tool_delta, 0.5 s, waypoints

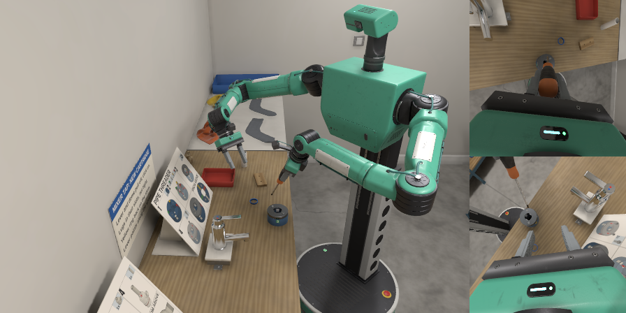R -15 768 1245, 36 81 -47, -79 0 -62, 57. L 164 758 1131, -28 88 37, 38 -25 89, 29. Base. Camera 1899, -2 51 86, 100 4 0

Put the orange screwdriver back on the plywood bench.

R584500576500502500500 L520454530471522408471 B500500500
